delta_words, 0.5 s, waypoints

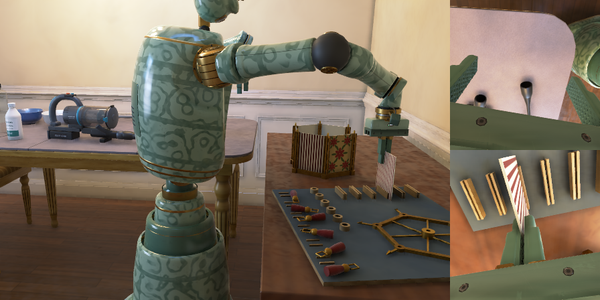R 467 322 1150, 1 100 -1, -100 0 -8, 2. L 81 194 1824, 1 100 0, -28 0 -96, 110. Base. Camera 435, 0 25 97, 100 -1 0

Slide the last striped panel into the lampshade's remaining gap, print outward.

R right 1 up 41 tipaway 0 close 2 L right 0 B500500500
